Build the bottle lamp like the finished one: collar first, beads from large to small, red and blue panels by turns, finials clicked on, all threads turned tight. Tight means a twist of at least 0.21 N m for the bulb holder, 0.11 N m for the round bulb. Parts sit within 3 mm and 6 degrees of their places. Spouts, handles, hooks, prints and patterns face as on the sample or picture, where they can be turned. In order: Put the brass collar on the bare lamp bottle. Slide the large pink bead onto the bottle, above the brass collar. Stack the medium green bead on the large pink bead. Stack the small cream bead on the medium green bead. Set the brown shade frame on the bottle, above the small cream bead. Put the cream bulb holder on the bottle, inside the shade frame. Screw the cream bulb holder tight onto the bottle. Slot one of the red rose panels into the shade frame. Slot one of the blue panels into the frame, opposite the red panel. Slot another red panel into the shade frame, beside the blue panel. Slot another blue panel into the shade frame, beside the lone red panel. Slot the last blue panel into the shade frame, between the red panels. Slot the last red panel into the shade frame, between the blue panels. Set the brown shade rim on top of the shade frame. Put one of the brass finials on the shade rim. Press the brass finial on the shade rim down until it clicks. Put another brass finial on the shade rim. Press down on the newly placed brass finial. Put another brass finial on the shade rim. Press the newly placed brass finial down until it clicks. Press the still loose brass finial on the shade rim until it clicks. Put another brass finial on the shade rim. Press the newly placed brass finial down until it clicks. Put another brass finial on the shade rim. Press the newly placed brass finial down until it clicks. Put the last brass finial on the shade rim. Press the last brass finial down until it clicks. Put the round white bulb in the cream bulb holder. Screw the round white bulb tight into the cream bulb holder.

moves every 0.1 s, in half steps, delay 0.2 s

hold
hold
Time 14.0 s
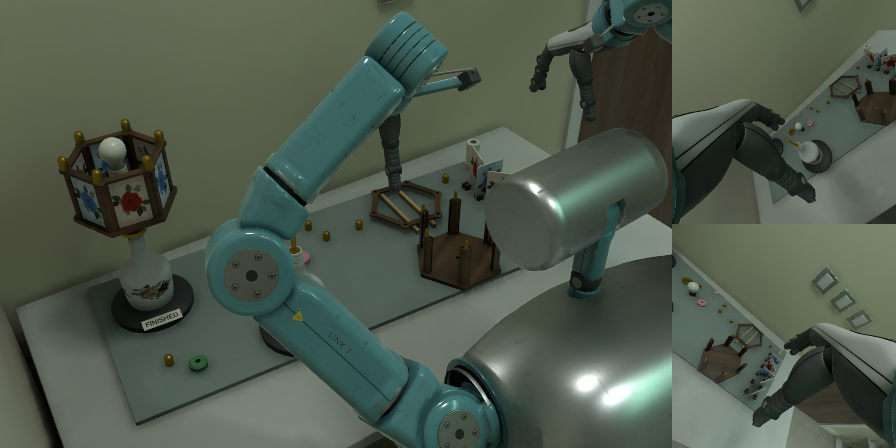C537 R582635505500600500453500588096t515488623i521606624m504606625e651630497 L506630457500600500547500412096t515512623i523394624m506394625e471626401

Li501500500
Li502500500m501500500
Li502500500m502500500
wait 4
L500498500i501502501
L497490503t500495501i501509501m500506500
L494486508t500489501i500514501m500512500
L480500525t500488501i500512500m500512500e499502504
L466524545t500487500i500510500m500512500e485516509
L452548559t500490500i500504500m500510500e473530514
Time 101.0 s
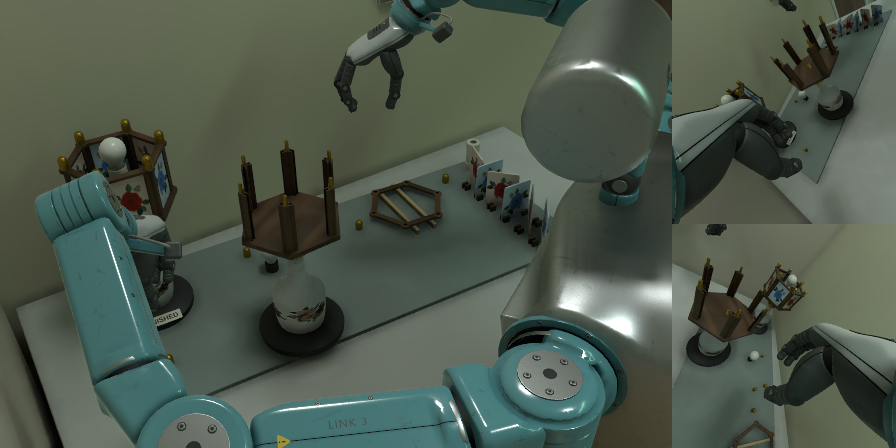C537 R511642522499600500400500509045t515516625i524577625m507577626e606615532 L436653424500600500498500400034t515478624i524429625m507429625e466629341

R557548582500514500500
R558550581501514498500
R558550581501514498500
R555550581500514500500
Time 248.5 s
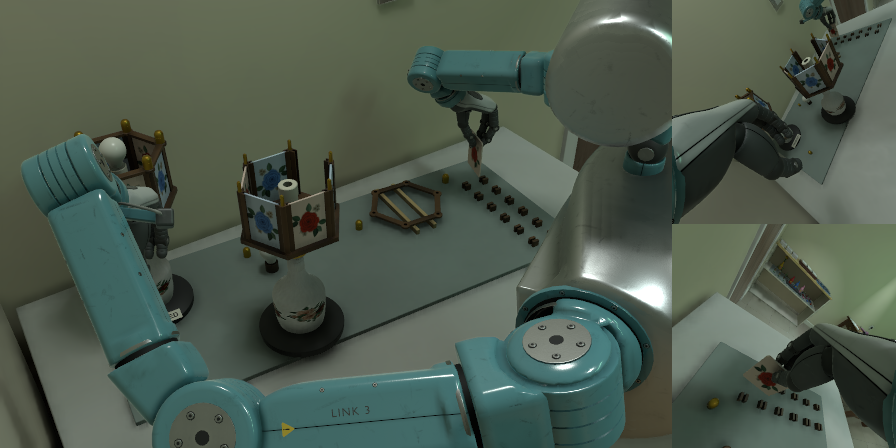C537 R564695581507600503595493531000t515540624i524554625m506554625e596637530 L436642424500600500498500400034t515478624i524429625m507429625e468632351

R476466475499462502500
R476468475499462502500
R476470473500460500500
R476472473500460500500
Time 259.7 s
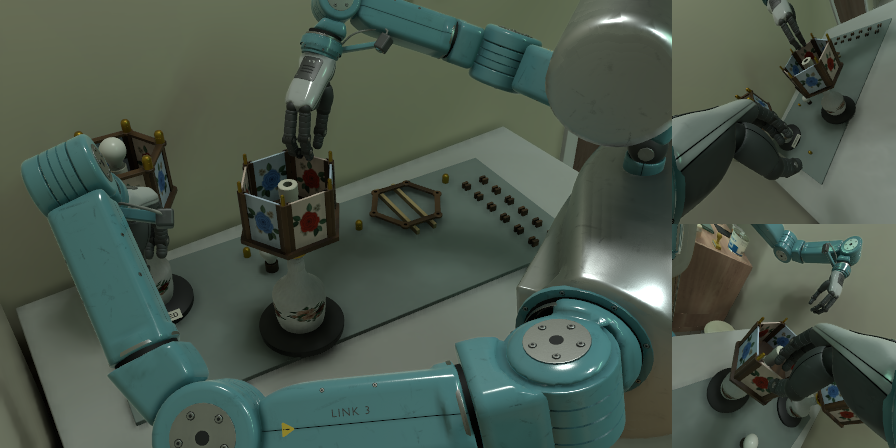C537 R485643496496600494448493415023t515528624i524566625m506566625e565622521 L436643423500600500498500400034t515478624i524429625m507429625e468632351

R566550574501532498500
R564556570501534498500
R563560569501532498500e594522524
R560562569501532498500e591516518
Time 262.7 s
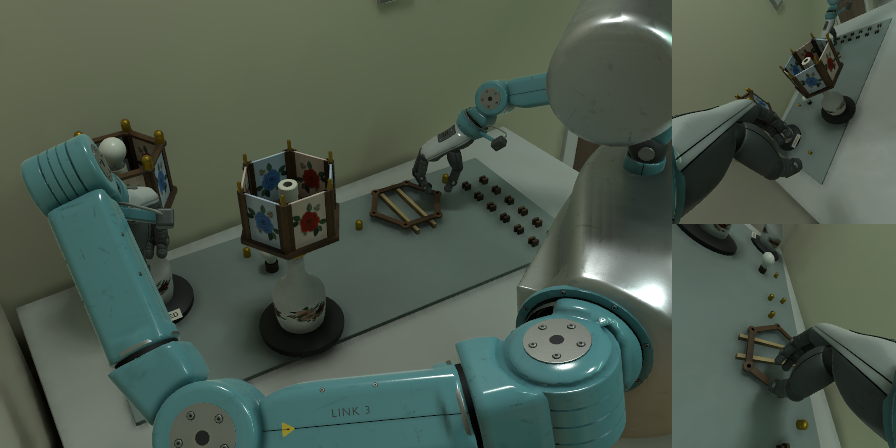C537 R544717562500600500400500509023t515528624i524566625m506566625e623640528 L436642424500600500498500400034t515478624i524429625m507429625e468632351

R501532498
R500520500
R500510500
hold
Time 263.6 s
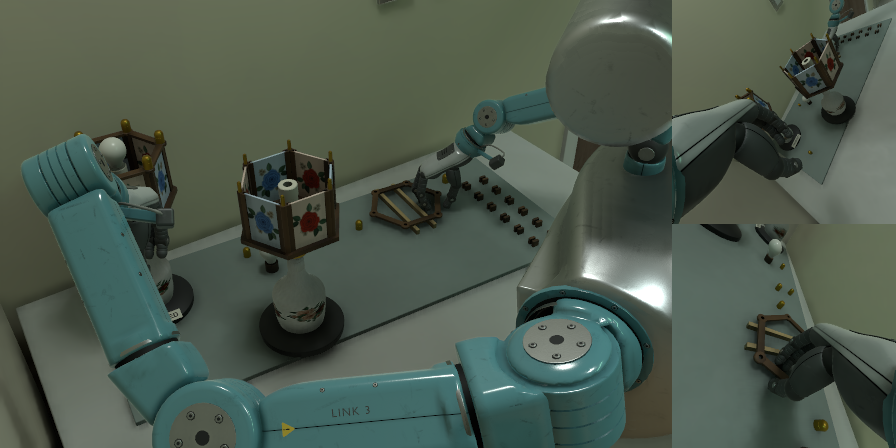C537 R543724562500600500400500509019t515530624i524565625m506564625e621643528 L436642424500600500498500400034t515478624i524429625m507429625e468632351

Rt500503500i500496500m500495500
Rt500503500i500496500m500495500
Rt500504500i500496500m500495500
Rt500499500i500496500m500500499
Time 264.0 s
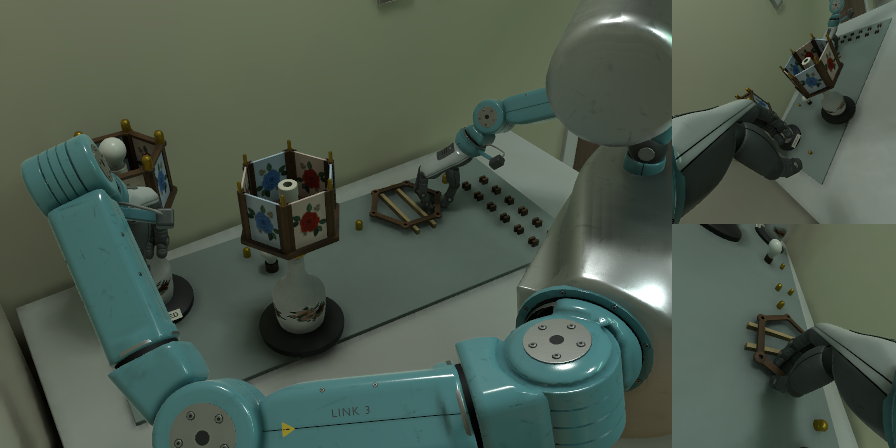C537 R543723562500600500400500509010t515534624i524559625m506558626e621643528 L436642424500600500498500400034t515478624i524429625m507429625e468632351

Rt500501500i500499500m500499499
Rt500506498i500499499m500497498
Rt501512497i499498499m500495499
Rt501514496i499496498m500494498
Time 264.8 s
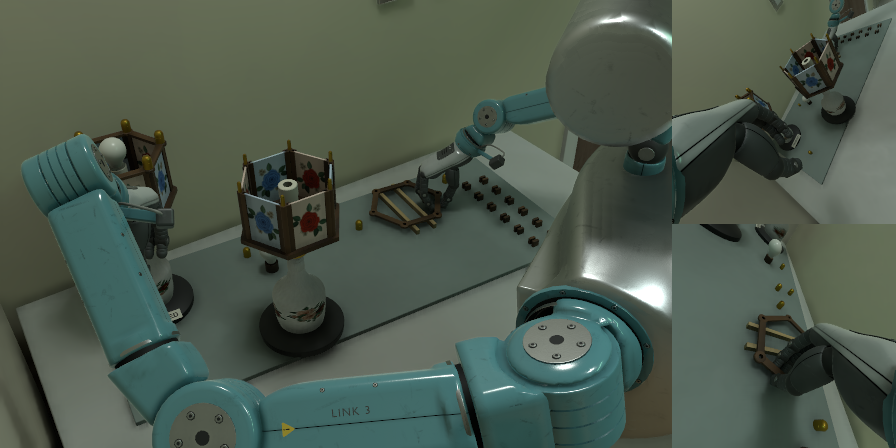C537 R543723562500600500400500509007t515535624i524558625m507557625e621643528 L436642424500600500498500400034t515478624i524429625m507429625e468632351

R500494500
R500484500
R500468500
R500452500
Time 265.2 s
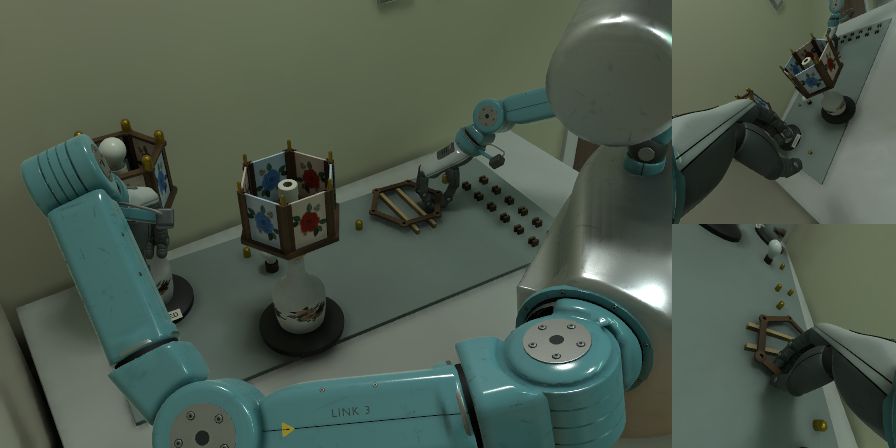C537 R544721562500600500400500509007t515535624i524558625m506557625e621642528 L436642424500600500498500400034t515478624i524429625m507429625e468632351

R495434496499500502500
R492418491
R485408480499498502500
R477402471
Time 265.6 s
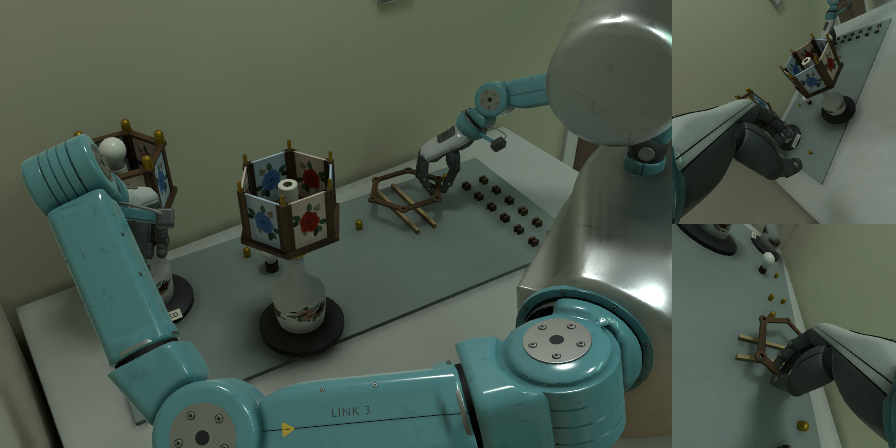C537 R543709562500600500400500509007t515535624i524558625m506557625e625636528 L436642424500600500498500400034t515478624i524429625m507429625e468632351

R472402462500498503500
R468406454
R467410445500498503500
R467414442
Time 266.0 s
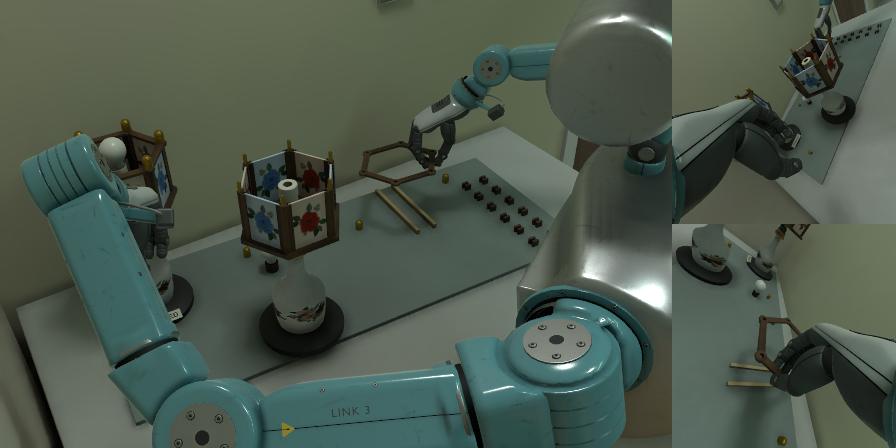C537 R537689554498600500400498508007t515535624i524558625m506557625e628630528 L436642424500600500498500400034t515478624i524429625m507429625e468632351

R467416439499498502500
R465416435499498502500
R466418434499498502500e475486508
R467420432500498503500
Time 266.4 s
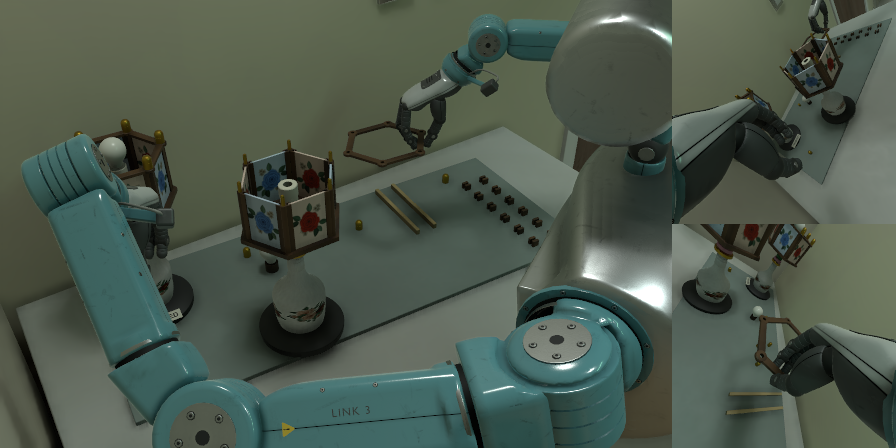C537 R529668539497600500400497506007t515535624i524558625m506557625e626628529 L436642424500600500498500400034t515478624i524429625m507429625e468632351

R464422430500498503500
R464426427499498502500
R462428426499498502500
R461432424500498503500
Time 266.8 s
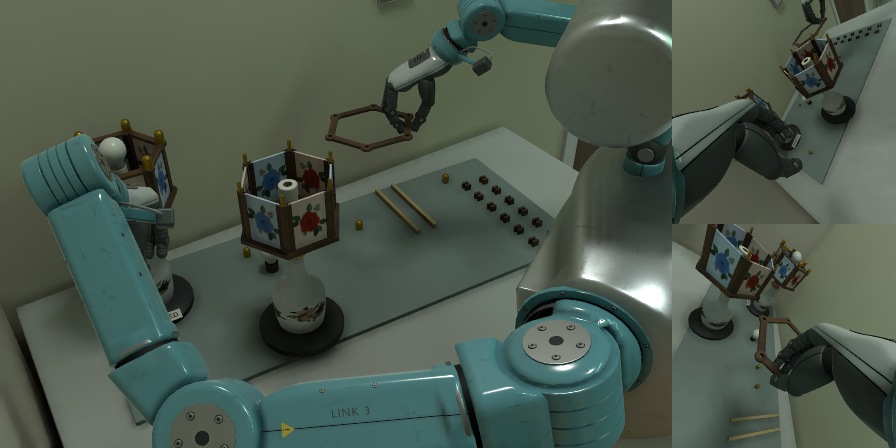C537 R523654526495600501400495505007t515535624i524558625m506557625e618626531 L436642424500600500498500400034t515478624i524429625m507429625e468632351

R458436422500498503500
R455442419
R449448417499498502500
R444456416499496504500
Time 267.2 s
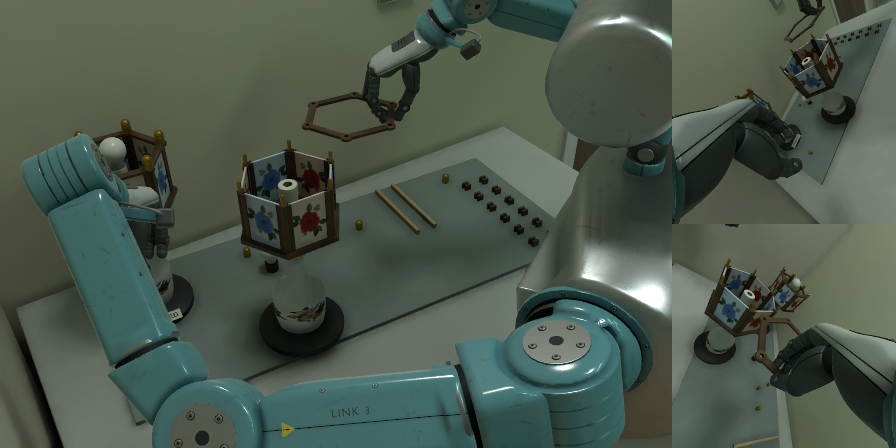C537 R512639508494600501400494504007t515535624i524558625m506557625e603623532 L436642424500600500498500400034t515478624i524429625m507429625e468632351

R443468415
R441478414t500511497i499495499m500492497e411476476
R442494419500498503500
R446508430
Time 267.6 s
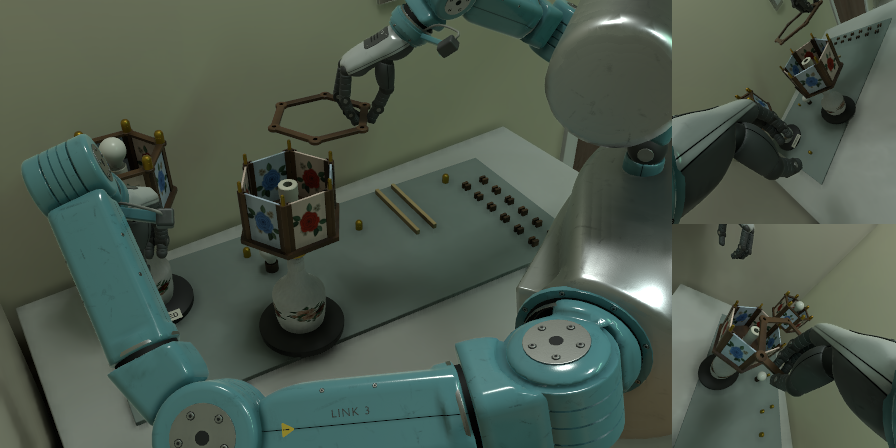C537 R502633492493600500400493503007t515535624i524558625m506557625e583619529 L436642424500600500498500400034t515478624i524429625m507429625e468632351

R458522450
R471528466
R485526483
R495518493
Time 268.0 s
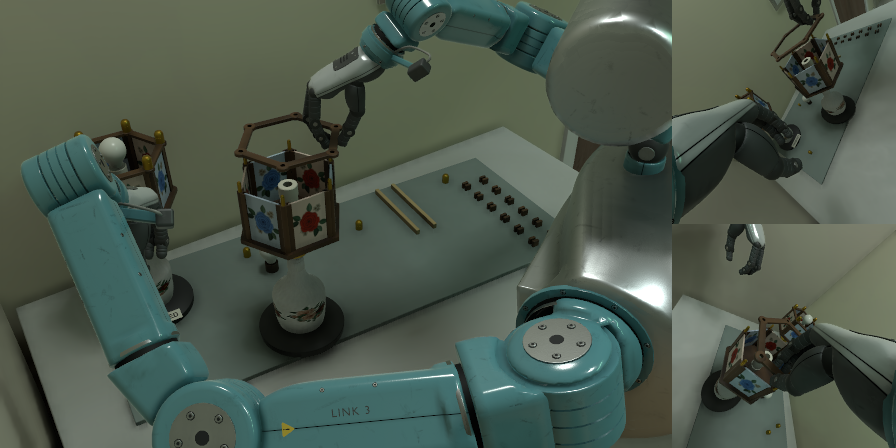C537 R492637481492600500400492502007t515535624i524558625m507557626e571619524 L436643424500600500498500400034t515478624i524429625m507429625e468632351

R500510500
hold
hold
R500500500
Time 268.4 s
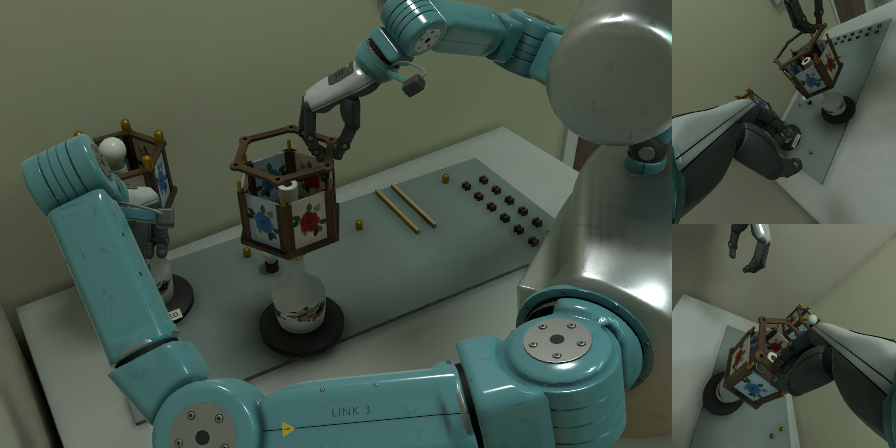C537 R492639480491600500400491502007t515535624i524558625m507557626e571621524 L436642424500600500498500400034t515478624i524429625m507429625e468632351

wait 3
R500504500500498500500
R500508500501494498500
R500512500504492498500
R497514500504490498500
R498516499
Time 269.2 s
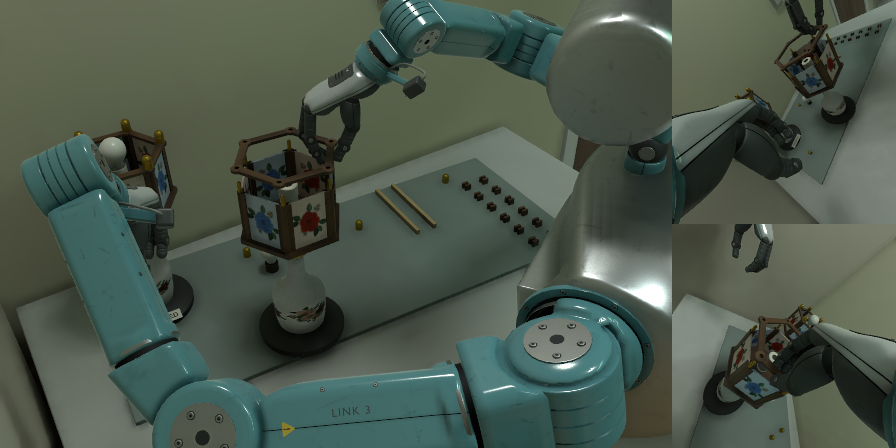C537 R492641480492600501400492498007t515535624i524558625m507557626e571622524 L436642424500600500498500400034t515478624i524429625m507429625e468632351

R500516500
R500516500
R500518500
R500518500
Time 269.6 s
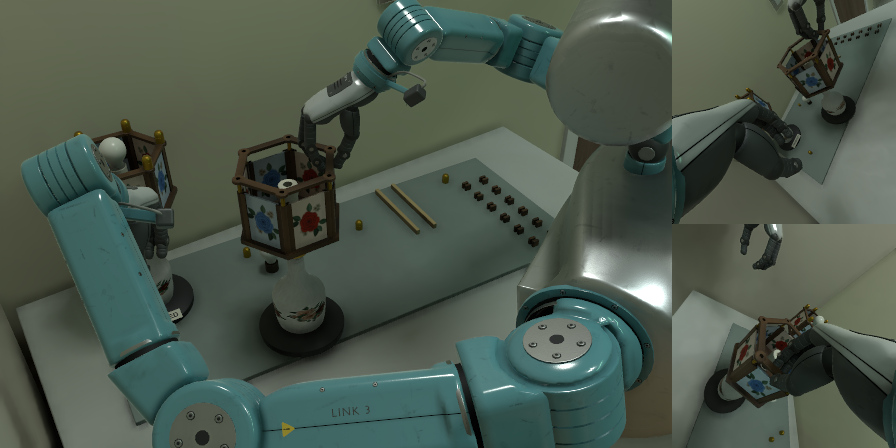C537 R491644480492600502400493495007t515535624i524558625m507557626e572623524 L436642424500600500498500400034t515478624i524429625m507429625e468632351

R500516500
R500510500m499492496
hold
hold
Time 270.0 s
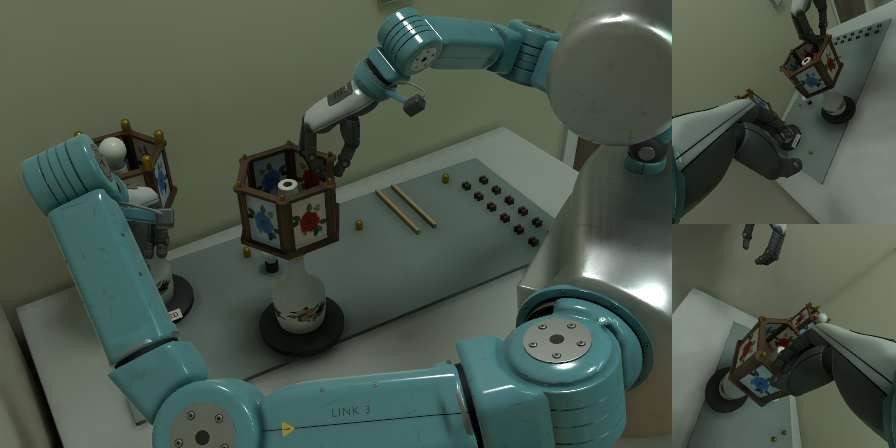C537 R491647480493600502400493495007t515535624i524558625m507557626e572625525 L436642424500600500498500400034t515478624i524429625m507429625e468632351

hold
Rt500506498i500498499m500496498
Rt500501500i500500501m501500500
Rt500499500i500501500m500501500
Rt500498500i500502500m500502500
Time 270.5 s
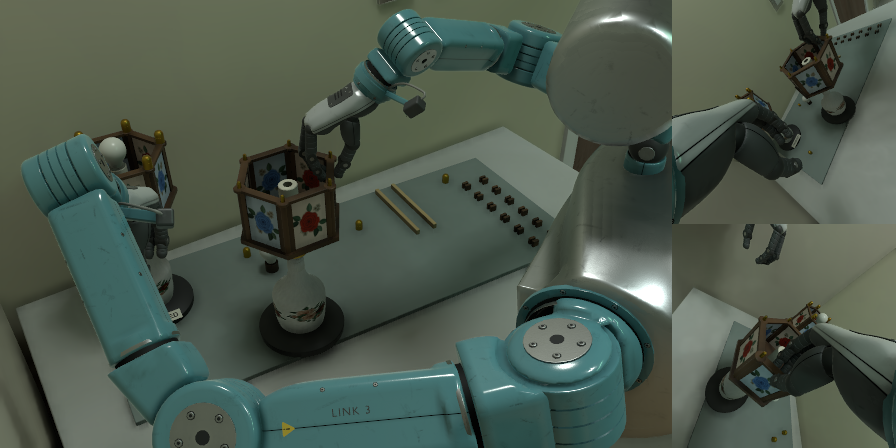C537 R491647480492600502400493495010t515534625i524559626m507558626e572625525 L436642424500600500498500400034t515478624i524429625m507429625e468632351

Rt500498500m499502500
Rt500497500i500503500m500503500
Rt500494500i500506500m500508500
Rt500496500
hold
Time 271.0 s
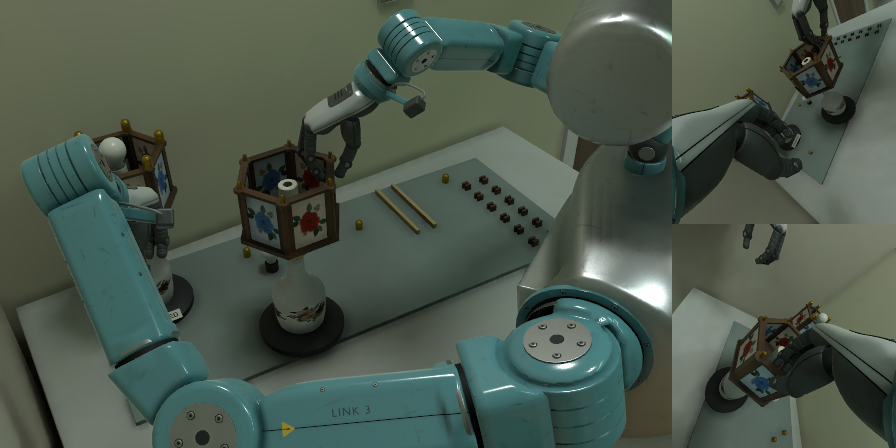C537 R491647480492600502400493495017t515530625i524562626m507562626e572625525 L436642424500600500498500400034t515478624i524429625m507429625e468632351

hold
hold
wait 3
R500490500t500497500i500503500m500502500
R500476500
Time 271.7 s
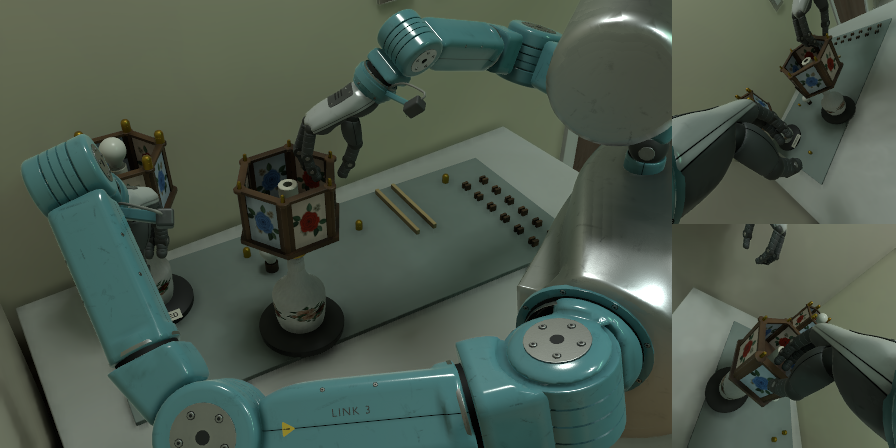C537 R491647480493600502400493495024t515528625i524566626m507567626e572625525 L436642424500600500498500400034t515478624i524429625m507429625e468632351

R501456506t500497500
R502444520
R506462553501504498500e522476510
R510494586500508497500
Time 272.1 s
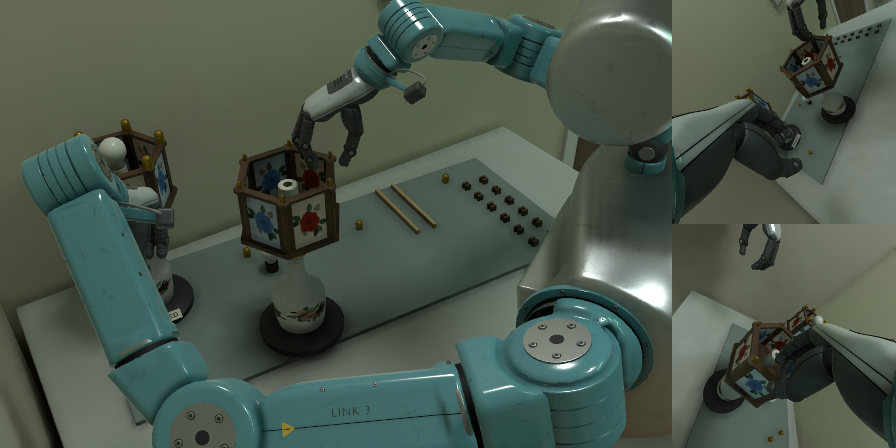C537 R492639482492600502400493495029t515525625i524569626m507569626e572621525 L436642424500600500498500400034t515478624i524429625m507429625e468632351

R513530601500512497500
R514554597498512499500
R513570588500510497500
R514578581500510497500
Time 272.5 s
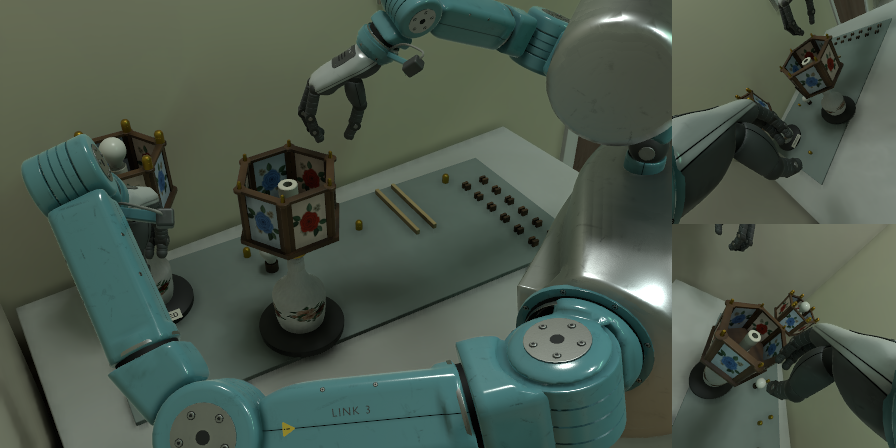C537 R495645503494600502400494503029t515524625i524569626m507569626e582624529 L436642424500600500498500400034t515478624i524429625m507429625e468632351

R513584575500512497500
R513588573498512499500
R512590571498512499500
R511592568500510497500e532524502
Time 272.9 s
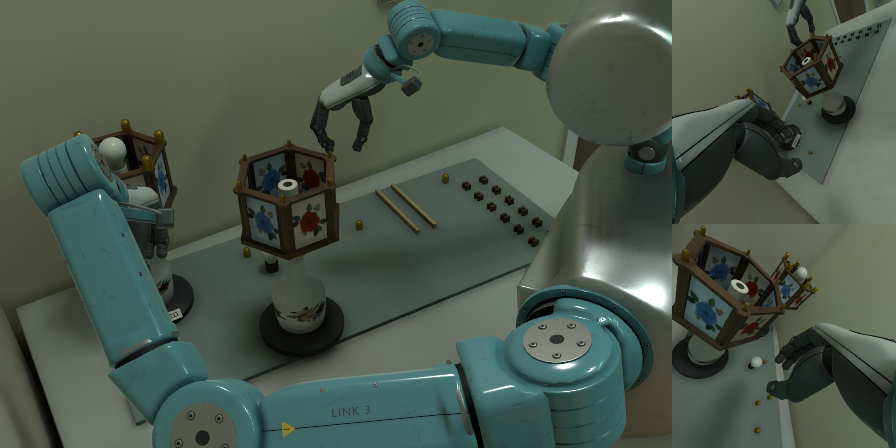C537 R497663519496600501401496511029t515524625i524569626m507569626e591631531 L436642424500600500498500400034t515478624i524429625m507429625e468632351

R511592566500510497500
R509590564501512498500
R511592563500512500500
R511594563498510499500
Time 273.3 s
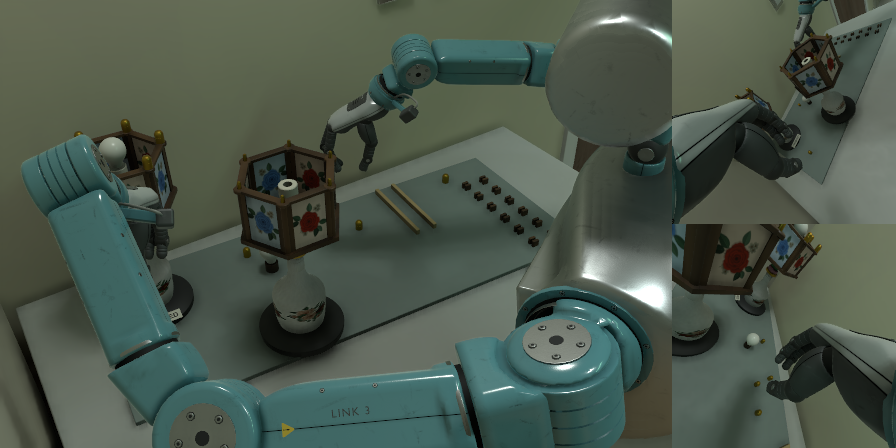C537 R499680531498600501402498518029t515524625i524569626m507569626e597637531 L436642424500600500498500400034t515478624i524429625m507429625e468632351

R509596562500510497500
R506594556500510497500
R505586545498510499500
R505572532500508500500
